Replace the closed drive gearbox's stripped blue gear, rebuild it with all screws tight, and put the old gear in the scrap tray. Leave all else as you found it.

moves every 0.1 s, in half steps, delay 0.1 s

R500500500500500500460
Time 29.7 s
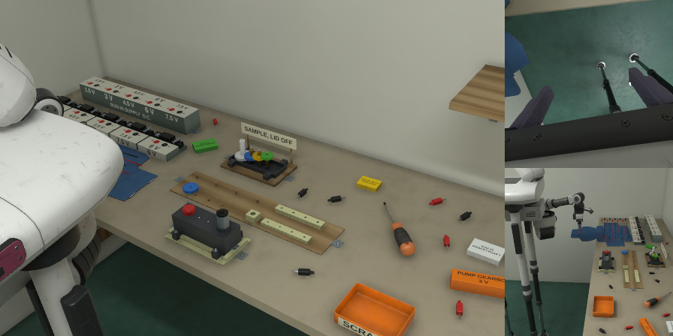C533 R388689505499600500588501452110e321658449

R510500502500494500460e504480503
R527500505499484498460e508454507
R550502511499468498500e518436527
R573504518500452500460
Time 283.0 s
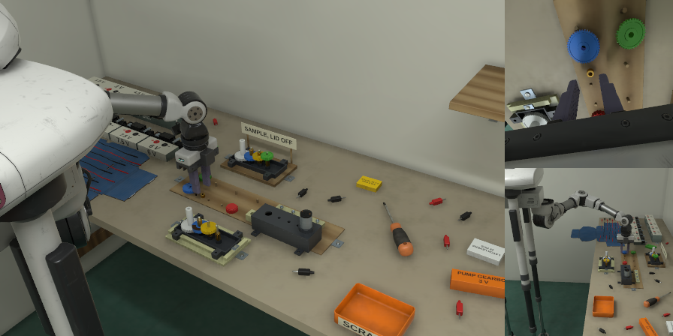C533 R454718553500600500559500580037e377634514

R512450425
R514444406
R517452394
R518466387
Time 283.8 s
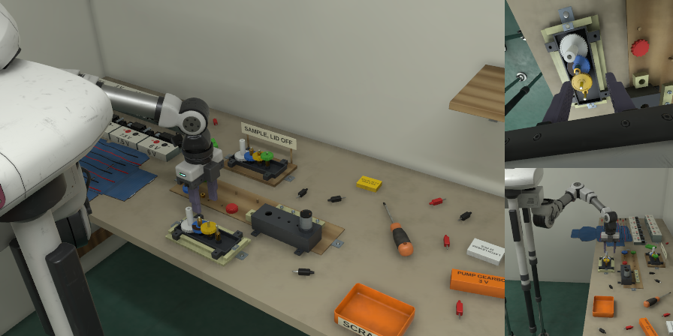C533 R461707515500600500559500580048e374621510

R506514475
R502506490
hold
hold
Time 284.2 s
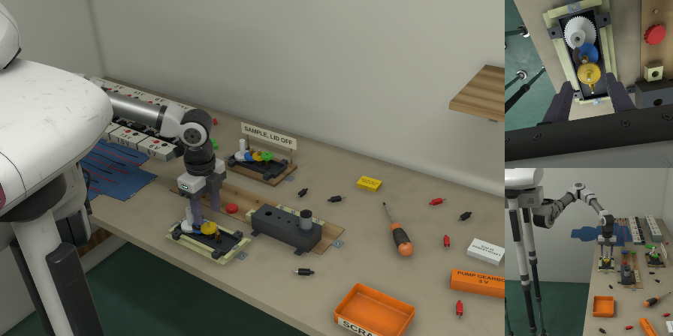C533 R462709510500600500559500580048e376622511

R501514502
R501528502
R500534500
R500532500
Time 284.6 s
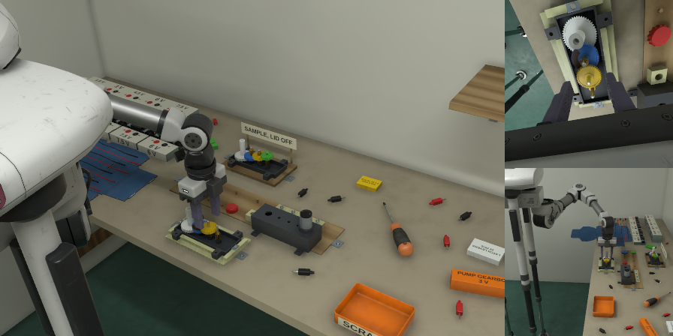C533 R462713511500600500559500580048e376623511

R500528500
R500524500
R500514500
R500506500
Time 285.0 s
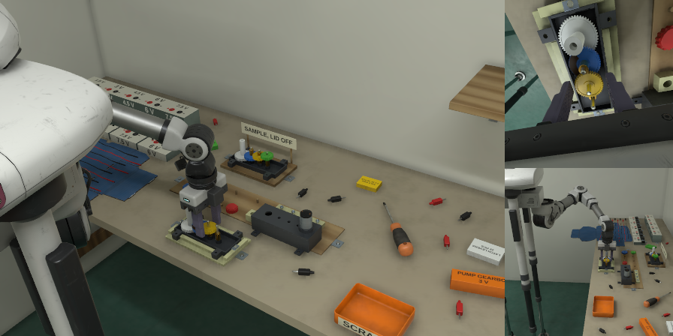C533 R462719511500600500559500580048e377626513

hold
R500500500500502500497
R500500500500502500496
R500500500500500500500
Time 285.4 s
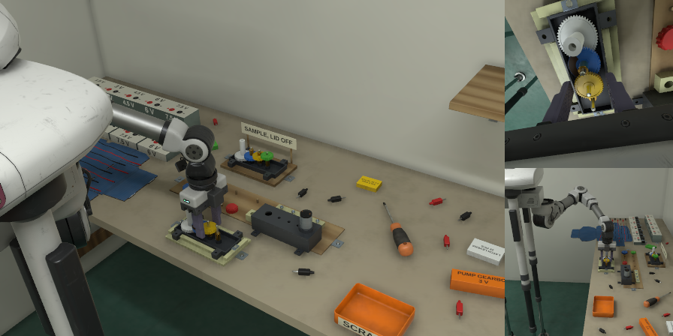C533 R462719511500600500560500580048e377627513

hold
R500500500500500500497
hold
R500500500500500500497
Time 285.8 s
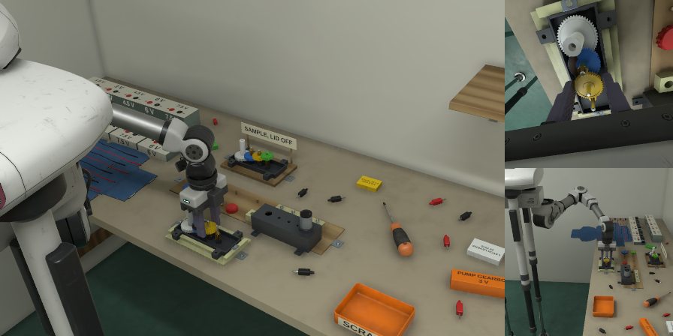C533 R462719511500600500560500580041e377627513

hold
R500500500500500500497
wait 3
R500488500
R500476500
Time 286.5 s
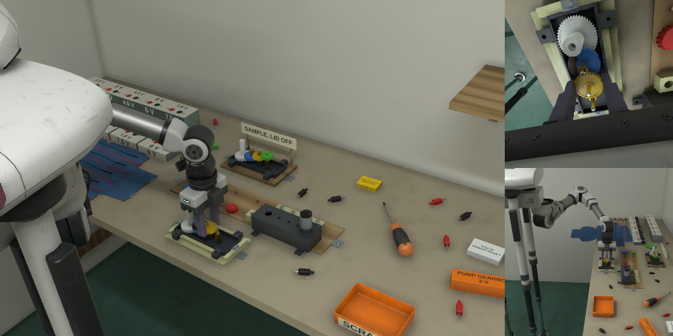C533 R462719511500600500560500580037e377627513

R500468500
R500468500
R500468500
R502470504
